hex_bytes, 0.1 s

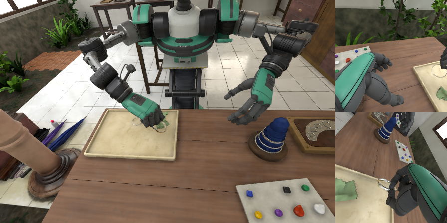R -86 409 354, 10 99 -7, 92 -12 -38, 0, tips 16 39 106, 20 51 108, 7 45 66, -10 42 58, -21 41 53. L 164 339 347, -65 75 11, 10 -5 99, 79, tips 15 0 124, 21 -94 125, 4 -94 125, -13 -95 121, -28 -93 107. Base. Camera 515, -6 70 71, 100 9 0

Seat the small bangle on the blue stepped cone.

85583C7C67BD7F8795FFF8008008008008008008008008008008008008008008008E582E8B18008008002C9800800800800800800800800800800800800800800800800800800
